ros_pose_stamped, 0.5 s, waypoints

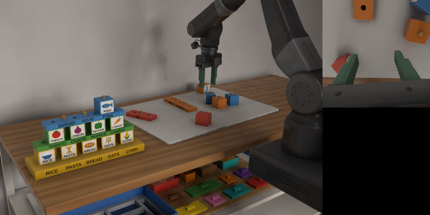R 589 -64 140, 0 0 -100, 15 -99 0, 60. Base. Camera -518 902 541, 79 -52 -33, -55 -83 1
pose: {position: {x: 0.5893, y: -0.0645, z: 0.1400}, orientation: {x: -0.997, y: -0.077, z: 0.000, w: 0.002}}
gripper: {position: 0.0602}
base: {forward: 0.0000, left: 0.0000, turn_left: 0.000}

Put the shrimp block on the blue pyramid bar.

pose: {position: {x: 0.6222, y: -0.2440, z: 0.0878}, orientation: {x: -0.992, y: 0.125, z: 0.001, w: -0.002}}
base: {forward: 0.0000, left: -0.0002, turn_left: 0.000}
